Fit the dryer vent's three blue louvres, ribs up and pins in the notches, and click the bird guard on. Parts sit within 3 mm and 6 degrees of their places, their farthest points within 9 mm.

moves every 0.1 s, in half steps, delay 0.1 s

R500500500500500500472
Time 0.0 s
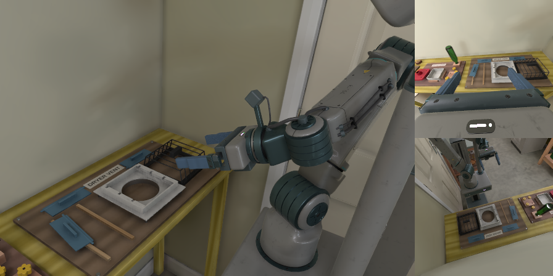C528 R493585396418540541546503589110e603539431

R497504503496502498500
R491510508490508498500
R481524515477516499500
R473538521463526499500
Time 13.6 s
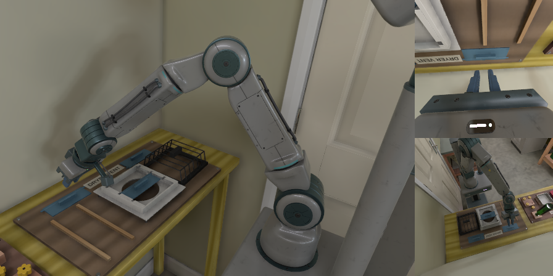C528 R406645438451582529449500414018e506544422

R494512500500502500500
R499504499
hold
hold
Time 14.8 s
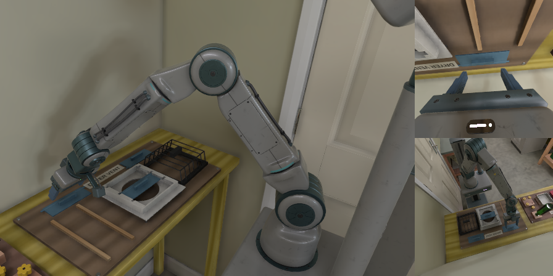C528 R404651438452582531445500416078e501547420

R493538504500498500500
R493536504
R497526503
hold
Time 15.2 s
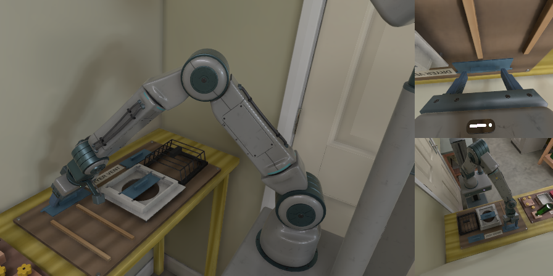C528 R402657438452582531446500416078e497551419

hold
R500500500
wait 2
R500500500500500500474
hold
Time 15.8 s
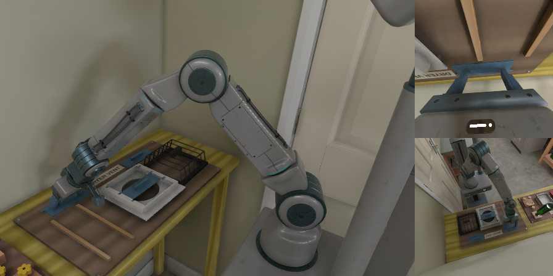C528 R402658438452582531446500416078e496551419

hold
hold
R500494500
R501482501
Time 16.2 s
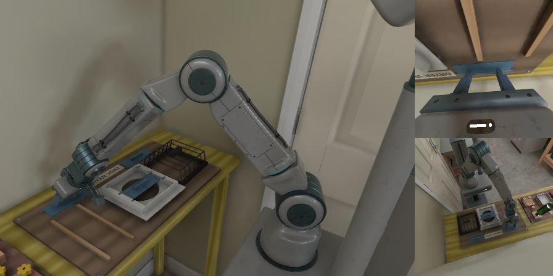C528 R402658438452582531446500416057e496551419

R501460501
R506434503
R515424507
R536430518499500499500
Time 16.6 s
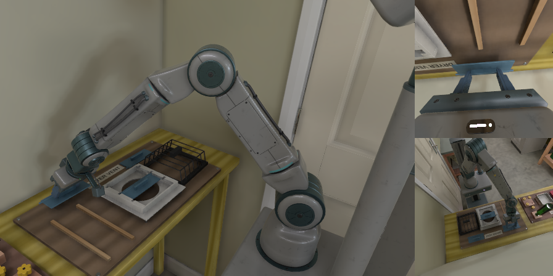C528 R403649439452582531446500416057e500548421

R559454530496498498500
R580476540493498498500
R592492547493498498500
R596498549494498497500
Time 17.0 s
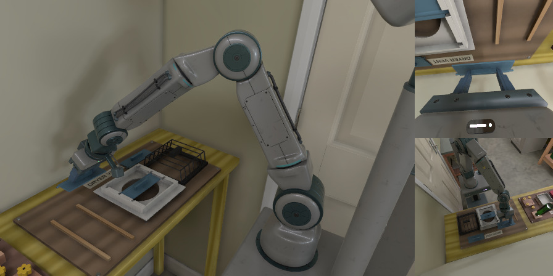C528 R416640445452583528447497415057e513540424

R597502546494498497500
R595506548494498497500
R584512542
R561522533497500497500
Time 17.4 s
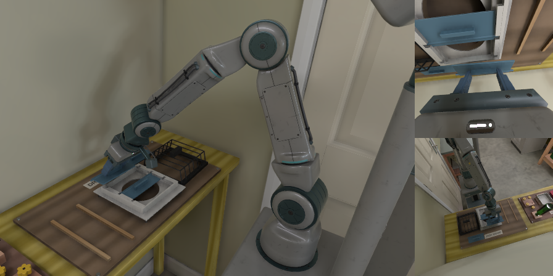C528 R436641455452585524448495415057e527534427

R536526518
R517524509
R506516503
hold
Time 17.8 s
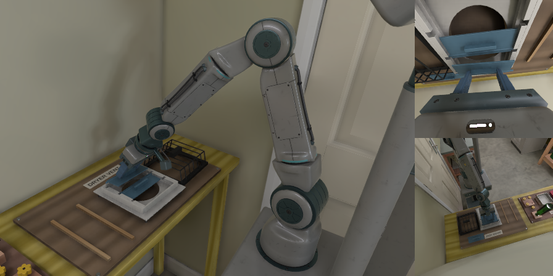C528 R443646459453585523448495415057e530533428

hold
R500500500
hold
hold
R500502500
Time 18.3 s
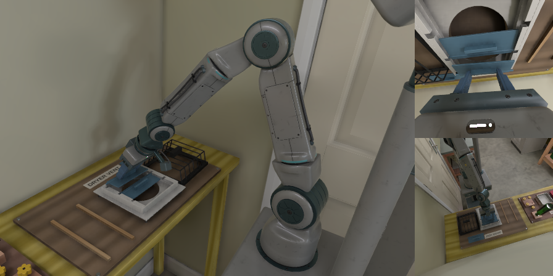C528 R442646459453585523448495415057e529533428

R499504501499500501500
R499506501
R499508501
R501506501
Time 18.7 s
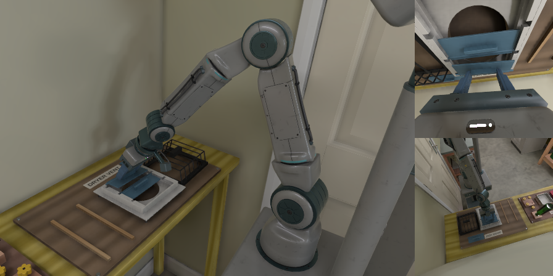C528 R442647459453585523448494415057e529534428

R503506503501500501500
R504508504504500502500
R500510500508500503500
R501514499510500502500
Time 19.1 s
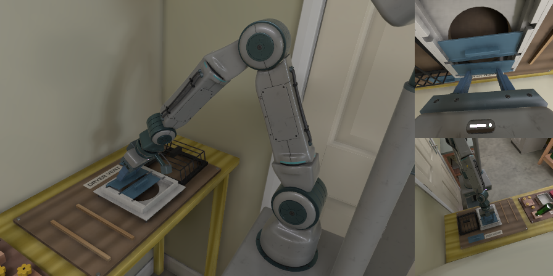C528 R443649459452584524448495415057e527534427

R500514497507500502500
R500506497507500502500
R499502499504500502500
hold
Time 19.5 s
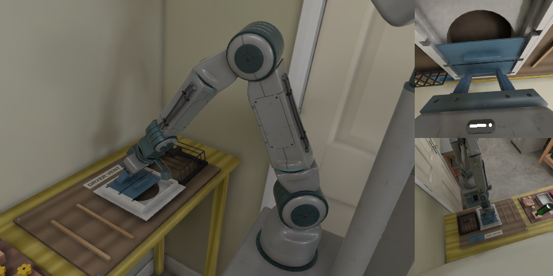C528 R442651459451582529449500414057e521535414

hold
hold
hold
R500500500500500500519
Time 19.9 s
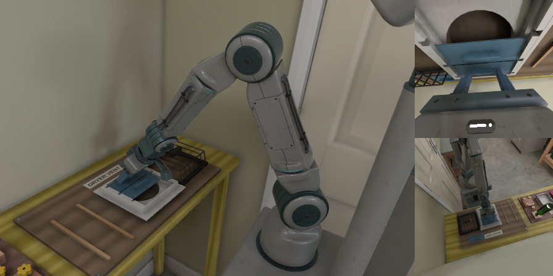C528 R442651459451582529448500414057e520535412

R500500500
hold
hold
R500494500
R500480500
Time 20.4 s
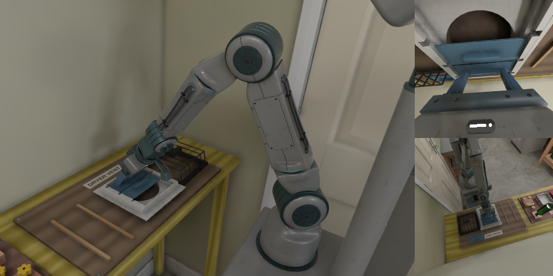C528 R442651459451582529448500414076e520535412

R498466507499502501500e545484551
R501458521500510500500e548486556
R499454534499518499500e537492542
R496464548497540497500e507500521
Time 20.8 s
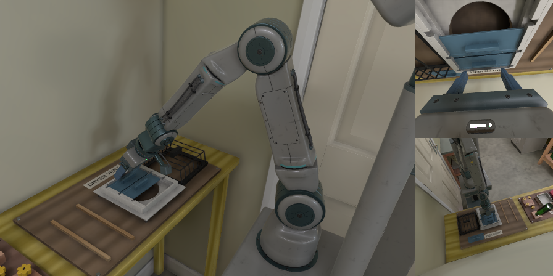C528 R442645461452582531446499416076e527533420

R497480566494564494500
R497494578493582493500
R498498582492588494500
R500500581492588497500
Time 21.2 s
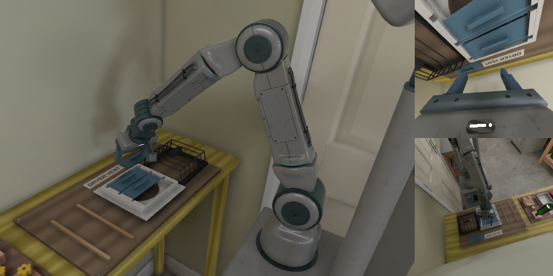C528 R442640474470585544417499444076e524535424

R501502579493588498500
R501506576493588498500
R500512572492586500500
R500528564491578503500
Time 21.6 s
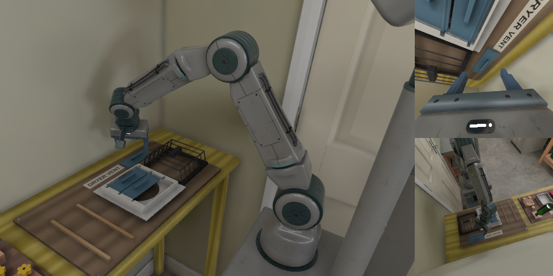C528 R442640490502588547400500504076e509544430

R499542554494568503500
R498544538496546501500
R497536525499522501500
R500520514
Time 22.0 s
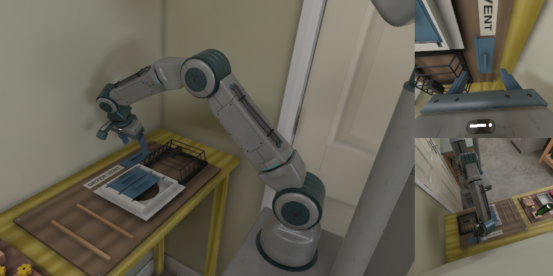C528 R441648501522591536414501550076e497557438

hold
R500500500500500500500
hold
hold
R501510501500500500460
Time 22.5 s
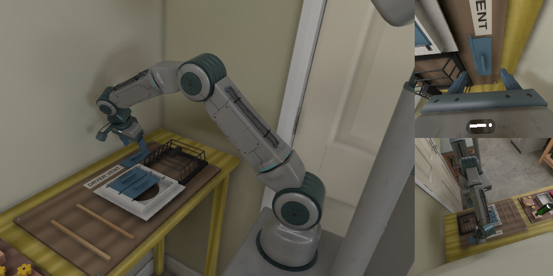C528 R441650503522591536415500553076e495559439

R503520503500500500460
R504534504500500500475
R506538506
R506532503
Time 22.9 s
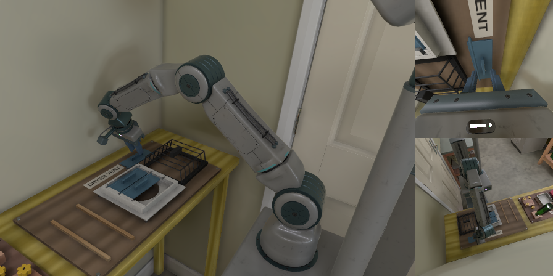C528 R442655503522591536415500553030e494560440

R503520503
R501510501
R500504500
hold
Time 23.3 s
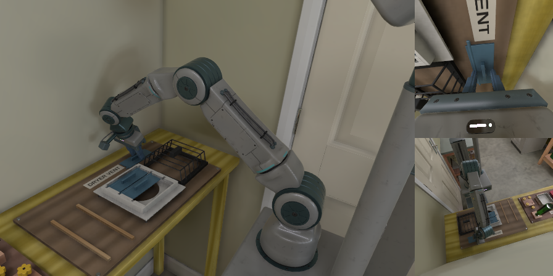C528 R442659504522591536415500553030e493562441

hold
hold
R500500500500500500469
hold
hold
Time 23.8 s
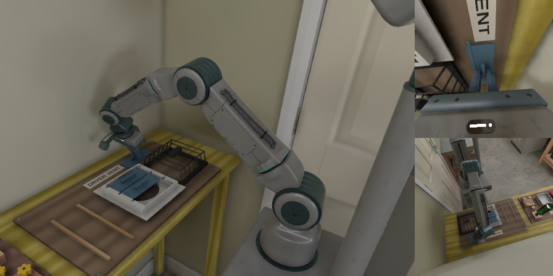C528 R442659504522591536415500553006e493562441

hold
R500492500
R500480500e510492504
R500458500500496500500
R500432500500488500500
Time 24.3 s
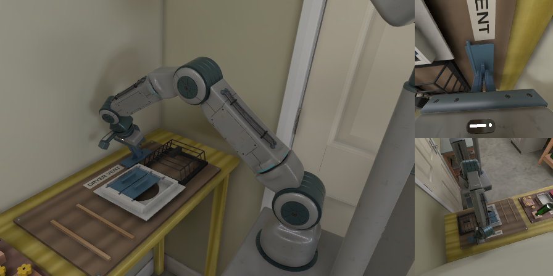C528 R442657504523591536415500553006e494561441

R502420493500468500500
R505428482499442501500
R508450470499424501500
R511468462499416501500
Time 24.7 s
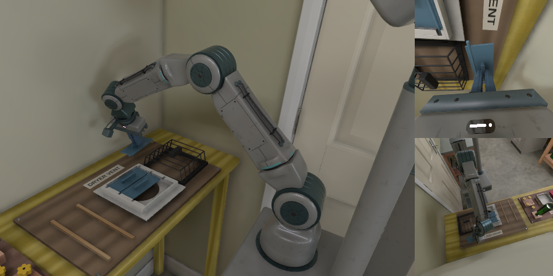C528 R442643502513591539405500533006e502551438

R511484454499414501500
R513494449496414501500
R514498448496414501500
R515500447497414500500
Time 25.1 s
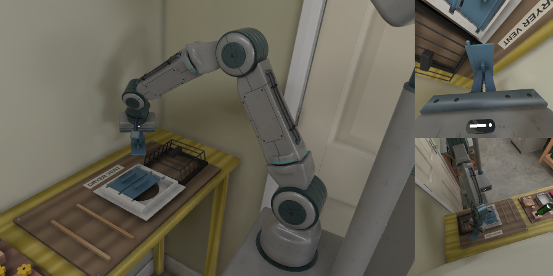C528 R445639493487591539404498472006e519540435

R515502444497414500500
R515502444496414498500e567486530
R518502444496414498500e567494541
R520500445496414498500
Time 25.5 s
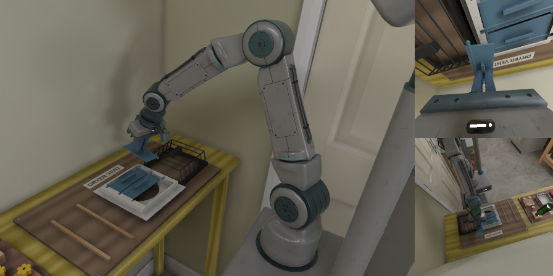C528 R448639481468592523437498422006e532535437

R520500442496412498500
R521502441496412498500
R523502443496414498500
R525500443496414498500e539526567
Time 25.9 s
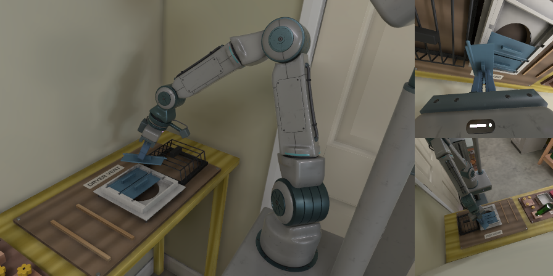C528 R452639470461592499494497400006e544536447

R525500443497412497500e531532570
R528500445497412497500
R530502441497416497500
R533504439499420499500
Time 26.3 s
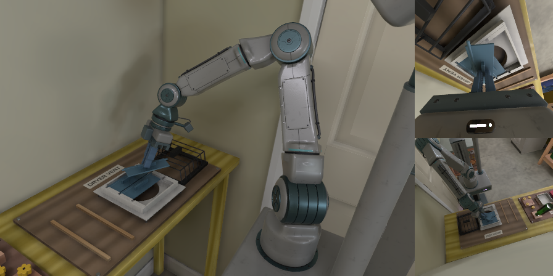C528 R457639458470592476553495415006e550541460

R533510441499436499500
R527520447499462499500
R516526462
R509524480500496500500
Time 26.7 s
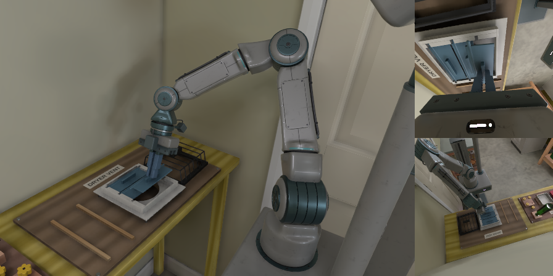C528 R464641446484592465584494446006e551546466

R503516494
hold
R500502500
hold
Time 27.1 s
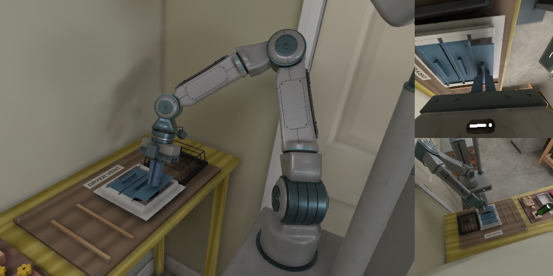C528 R465645444485592465585494448006e550546467

hold
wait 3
R501504501
R500510503500500503500
R500512503
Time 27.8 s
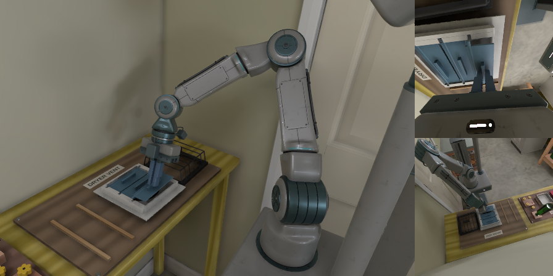C528 R465645444485592465585494448006e550546467

R501510501
R501508499
R500508497
R499506499
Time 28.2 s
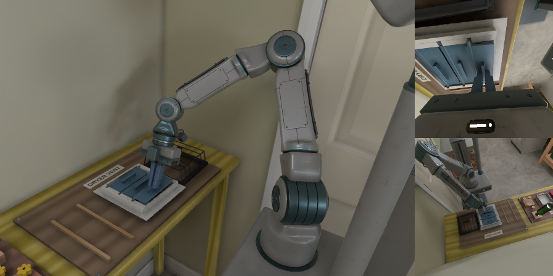C528 R465647444484592465585495448006e549547468

R497506497
R497506497498500504500
R501508499500500508500
R503512500498500513500
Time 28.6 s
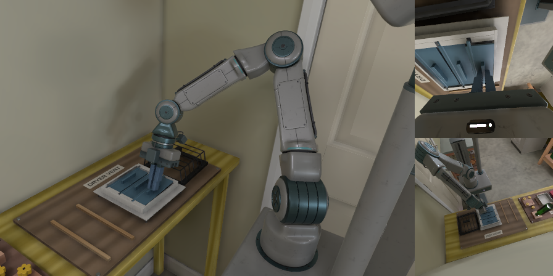C528 R465649444483592465585495448006e549548468

R503514500498500510500
R501508501498500507500
hold
R500502500
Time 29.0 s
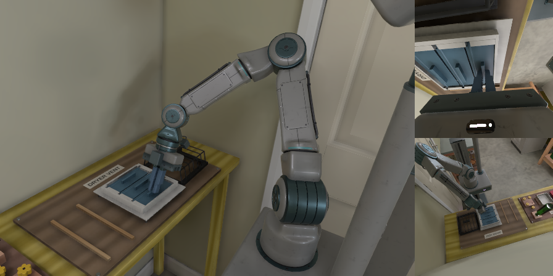C528 R465651444477590463585501448006e552549471

hold
R500502500500500500513
hold
hold
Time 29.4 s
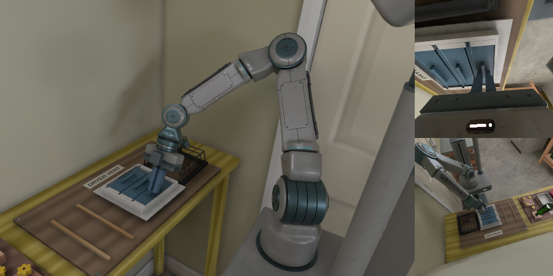C528 R465651444476590463585501448019e552549471

hold
R500498500
R500486500
R500470503500502500500
R501446510500512500500
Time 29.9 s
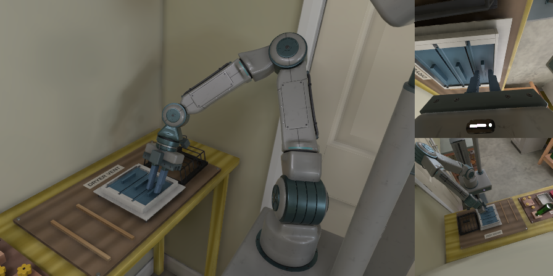C528 R465649444476590464585501448019e552549470

R502428520499526501500
R508430540497550503500
R511448561497572503500
R517472578496584504500
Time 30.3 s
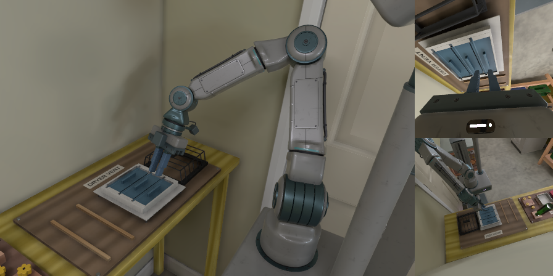C528 R466636450467589470569501428019e560542462

R519488584496584504500
R520496591497584506500
R520500591498584507500
R523500591500584506500
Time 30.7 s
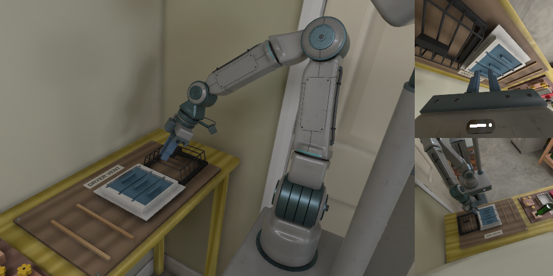C528 R470633468452587493515500401019e566534446

R525502590500584506500
R523506585501574504500
R522510576503558503500
R518512557503534503500
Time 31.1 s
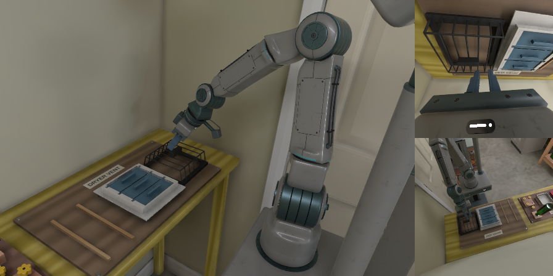C528 R475634486452586520461499408019e560529434

R513510537501516501500
R508508520
hold
hold
